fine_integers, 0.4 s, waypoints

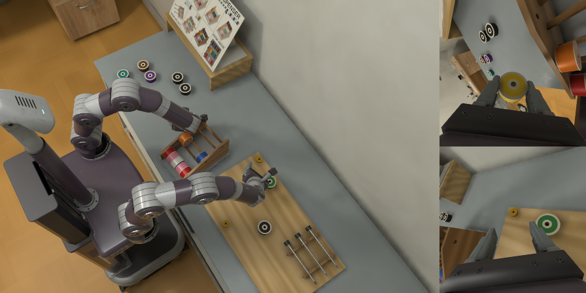R 565 -220 107, 52 51 -69, 39 -86 -34, 69. L 394 147 183, 1 66 -75, -55 -62 -55, 55. Base. Camera 86 -603 1548, 26 35 -90, 83 -55 2
56462,-21952,10685,-24978,-3628,-8727,6874,39399,14707,18279,-23307,7102,2542,5469,0,0,0

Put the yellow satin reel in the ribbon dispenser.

59699,-27932,7485,-24058,-8489,-12242,6874,40263,5141,16779,-20909,14866,4931,4577,-34,-61,1
